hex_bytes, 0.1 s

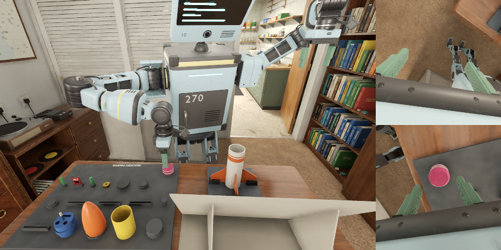R -96 443 571, 0 100 0, -2 0 -100, 67. L 510 100 732, 0 100 0, -97 0 -23, 110. Base. Camera 521, -1 45 89, 100 2 0

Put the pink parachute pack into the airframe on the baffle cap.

7FA7FB81C80080080063D800800800800800800000800800800
